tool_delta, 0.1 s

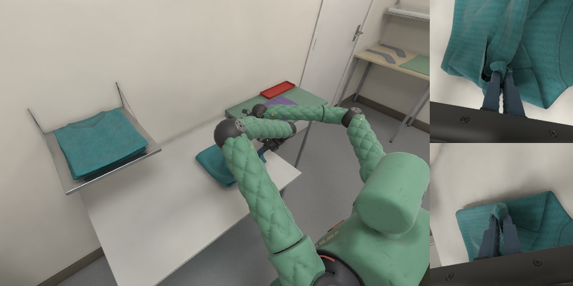R 114 914 1084, -67 73 -12, 61 63 48, 8. L 236 915 917, -67 73 -12, 61 63 48, 7. Base. Camera 990, 0 67 74, 100 0 0

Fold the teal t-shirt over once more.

R498515506501500501499 L498514506501500501499 B500500500
